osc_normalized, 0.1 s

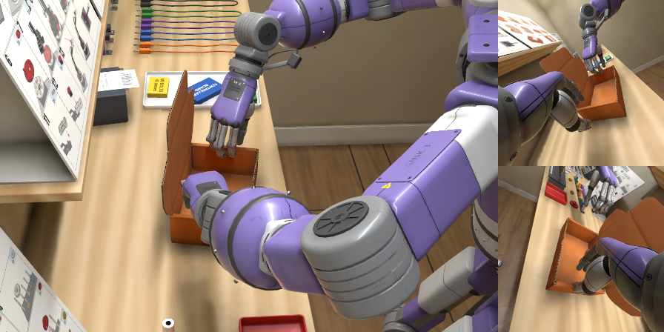R 459 -94 86, 5 -6 -100, 17 98 -5, 29, tips 15 25 125, 21 66 125, 4 73 126, -12 67 122. L 433 152 120, 17 -31 -94, -50 79 -35, 43, tips 15 -18 125, 21 -76 126, 4 -76 125, -13 -77 121. Base. Camera 176 978 909, 18 -76 -62, -97 -26 4

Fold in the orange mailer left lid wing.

[-0.013, 0.017, 0.013, 0.011, -0.006, -0.108, 0.53, 0.000, 0.019, 0.000, 0.000, 0.000, 0.000, 0.001, 0.017, 0.001, 0.000, 0.000, 0.000, -0.003, 0.040, 0.021, -0.064, 0.061, 0.069, 0.09, 0.000, 0.000, 0.000, 0.000, 0.000, 0.000, 0.000, 0.000, 0.000, 0.000, 0.000, 0.000, 0.000, 0.000, 0.000]
